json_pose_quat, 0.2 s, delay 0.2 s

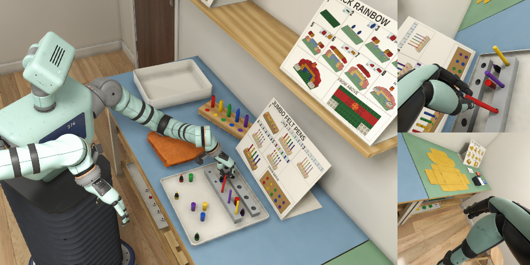R 478 -144 1187, 0 0 -100, 100 0 0, 81, tips 13 -10 103, 18 89 104, 3 90 105. L 534 369 910, 0 0 -100, -90 -44 0, 0, tips 11 -34 104, 19 -50 105, 3 -42 102. Base. Camera 1005 -553 2064, -41 62 -67, 81 58 5
{"right": {"position": [0.478, -0.144, 1.187], "rotation": [0.000, -0.707, -0.707, -0.001], "gripper": 0.081, "thumb": [0.013, -0.010, 0.103], "index": [0.018, 0.089, 0.104], "middle": [0.003, 0.090, 0.105]}, "left": {"position": [0.534, 0.369, 0.910], "rotation": [0.000, 0.850, -0.527, 0.001], "gripper": 0.000, "thumb": [0.011, -0.034, 0.104], "index": [0.019, -0.050, 0.105], "middle": [0.003, -0.042, 0.102]}, "base": [0.000, 0.000, 0.000]}

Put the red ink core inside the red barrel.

{"left": {"position": [0.534, 0.369, 0.930], "rotation": [0.000, 0.850, -0.527, 0.000], "thumb": [0.012, -0.038, 0.103], "index": [0.018, -0.047, 0.105], "middle": [0.003, -0.043, 0.102]}}
